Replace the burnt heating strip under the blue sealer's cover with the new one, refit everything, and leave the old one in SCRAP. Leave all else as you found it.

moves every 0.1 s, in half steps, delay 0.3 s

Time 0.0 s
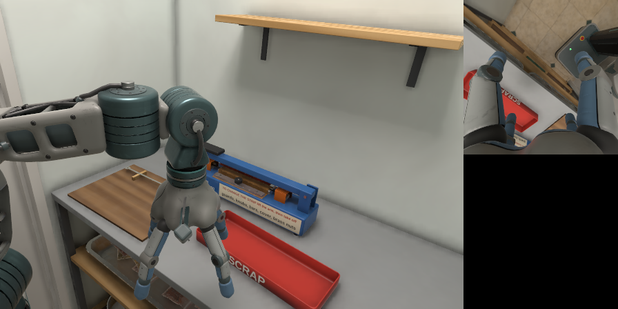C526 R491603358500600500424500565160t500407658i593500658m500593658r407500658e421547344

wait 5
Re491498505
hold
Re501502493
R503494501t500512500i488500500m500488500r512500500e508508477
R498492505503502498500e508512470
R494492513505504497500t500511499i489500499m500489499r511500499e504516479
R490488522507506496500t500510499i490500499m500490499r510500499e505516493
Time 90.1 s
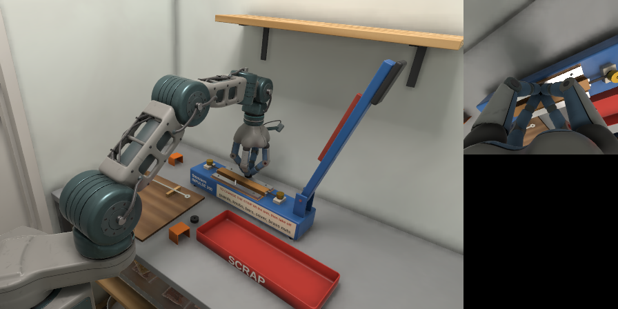C526 R525622474500600500464500407005t500487654i512500654m500512654r488500654e480551418

R500502500500464500500t500513492i478500485m500479486r522500486
R500502500500450500500e503508498
R500502500500436500500t500514491i476500484m500477484r524500484
R500502500500418500500t500515491i475500483m500476483r525500483
R500502500500402500500t500516490i474500482m500475482r526500482
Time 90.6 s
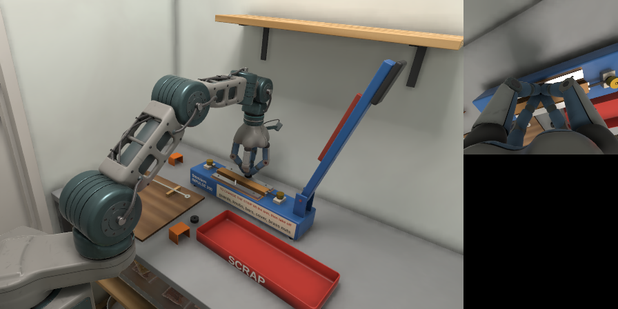C526 R525622474500600500481500402005t500488654i512500654m500512654r488500654e480552417

R500502500500394500500i473500481m500474482
R500502500500392500500t500517489i472500480m500473480r527500480
R498502501500392500500t500518489i471500479r528500480e505512497
R498502501500392500500t500518488i471500478m500472479r529500479
R498502501500392500500t500519488i470500477m500471478r530500478
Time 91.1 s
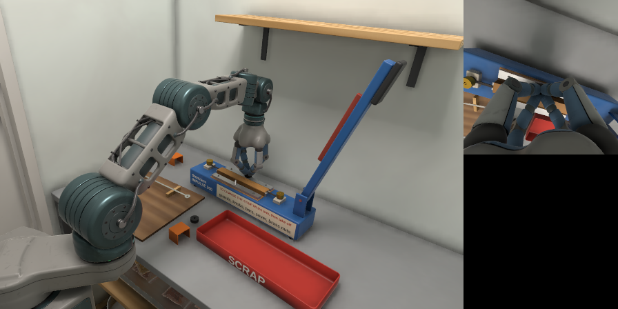C526 R525622474500600500560500420005t500488654i512500654m500512654r488500654e481553417

R498502501500392500500t500520487i469500476m500470477r531500477
R498502501500392500500t500520486i468500475m500469475r532500475
R498502501500392500500
R498502501500392500500t500522485i466500473m500467474r533500474
R498502501500392500500i466500472m500467473r534500473
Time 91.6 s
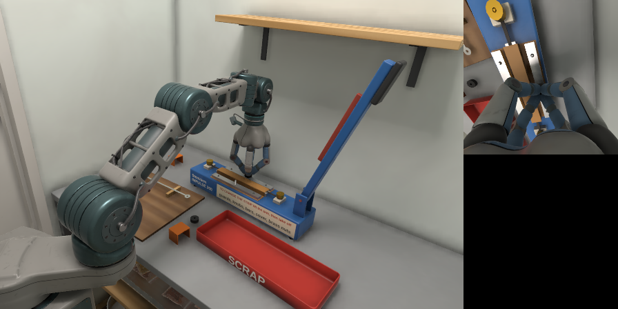C526 R525622474500600500600500506005t500488654i512500654m500512654r488500654e482555416

R498502501500392500500t500523484i465500471m500466472r535500472
R498502501500392500500i464500470m500465471r536500471
R500502500500392500500t500524483i463500469m500464470r536500470e503510498
R499502498500392500500i463500468m500464469r537500469
R499504498500392500500t500525482i462500467m500463468r538500468
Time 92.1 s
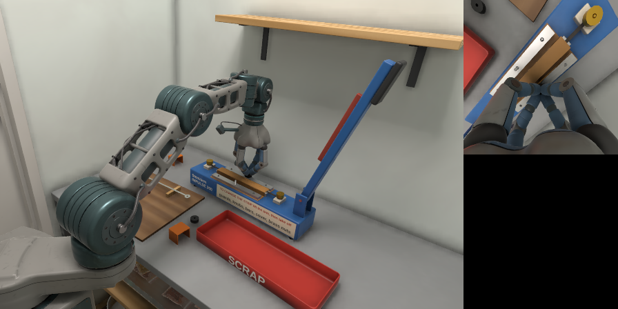C526 R525622474500600500550500587005t500488654i512500654m500512654r488500654e482557416

R500504500498392501500t500526481i461500466m500462466r538500466
R500504500498392501500i461500464m500462465r539500465
R500504500500392500500t500527480i460500464m500461464r540500464
R499504498500392500500t500527479i459500462m500460463r540500463
R500504500500392500500t500528478i459500461m500460462r541500462
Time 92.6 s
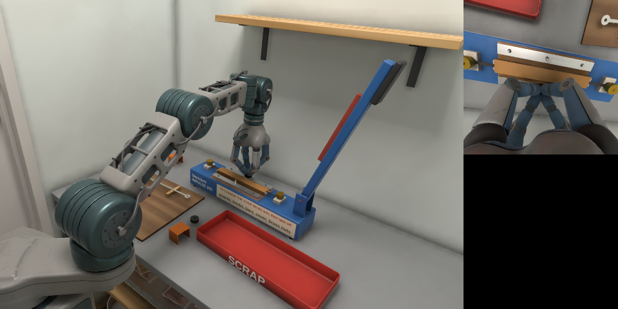C526 R525622474500600500455500589005t500488654i512500654m500512654r488500654e483559416

R500504500500392500500i458500460m500459461r542500461
R500504500500400500500t500529477i458500459m500459460r542500460
R500504500498438501500i457500458m500458459r543500459
R500504500500476500500t500530476i456500457m500457458r543500458
Ri456500455m500457456r544500456
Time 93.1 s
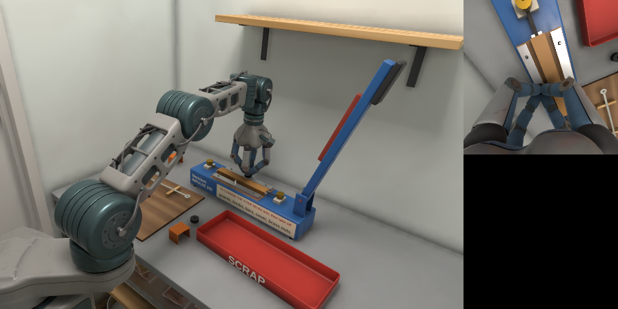C526 R525622474500600500401500511005t500488654i512500654m500512654r488500654e483559416

Rt500531474m500456455r544500455
Rt500531475m500457456
Rt500523483i464500469m500465470r535500470
Rt500505496i488500492m500489492r511500492
Rt500491503i509500503m500509503r491500503
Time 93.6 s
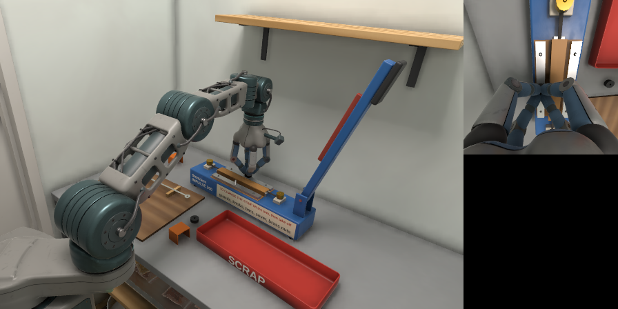C526 R525622474500600500400500492005t500487654i512500654m500512654r488500654e483559415

R500502500t500488504i512500504m500513504r488500504
Rt500487505i514500505m500514505r486500505
R500502500t500494501i512500503m500508502r492500502
Rt500499500i503500501m500502501r498500501
Rt500501500i499500500m500499500r501500500
Rt500501500
R500498500500508500500
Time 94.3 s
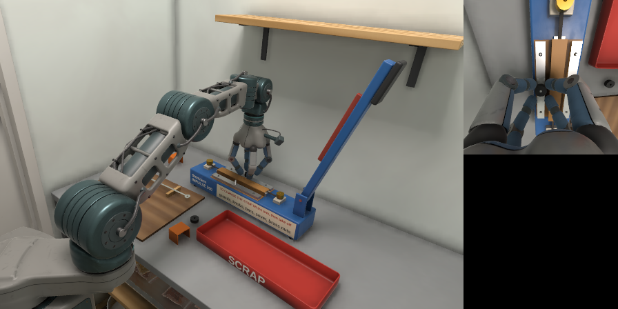C526 R525622474500600500400500492030t500475658i526500658m500524658r476500658e483559415

R500498500500544500500e503506501
R500500500500584500500
R500502500500602500500
R500500500500606500500e501502502
R500500500500606500500
R502500499500606500500
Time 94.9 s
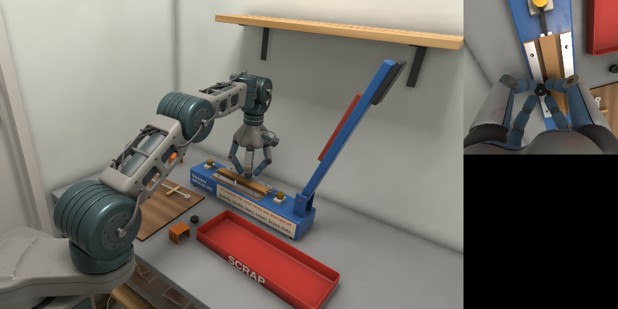C526 R525622474500600500406500533028t500476658i524500658m500523658r477500658e483559416

R500498500500606500500
R498500501500606500500
R500500500500606500500
R500500500500606500500
R500500500500606500500
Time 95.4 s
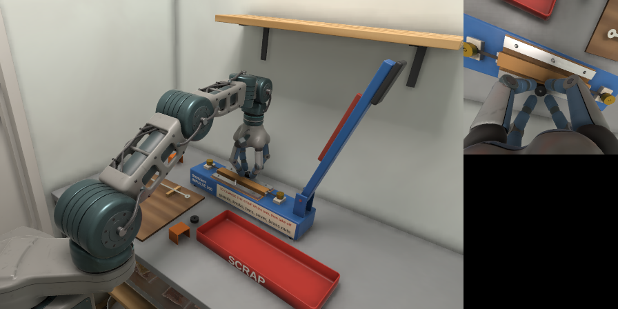C526 R525622474500600500476500597028t500476658i524500658m500523658r477500658e482558416

R502500499500608500500
R500500500500608500500e500500500
R498500501500606500500
R500500500500606500500
R500500500502606499500
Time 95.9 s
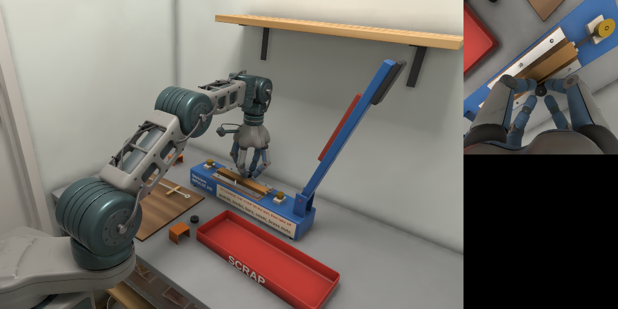C526 R525622474500600500569500573028t500476658i524500658m500523658r477500658e482557417

R500500500502606499500
R499498498500606500500
R500500500500606500500e500500500
R500500500500606500500
R502500499500606500500
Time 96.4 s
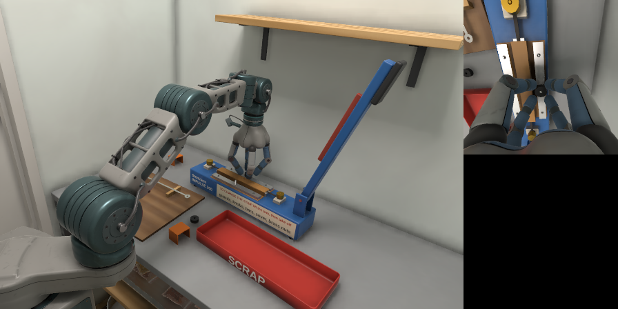C526 R525622474500600500599500483028t500476658i524500658m500523658r477500658e481555417

R500500500500606500500
R498500501500606500500
R500498500500606500500e497496499
R502498499501608497500
R500500500499600498500
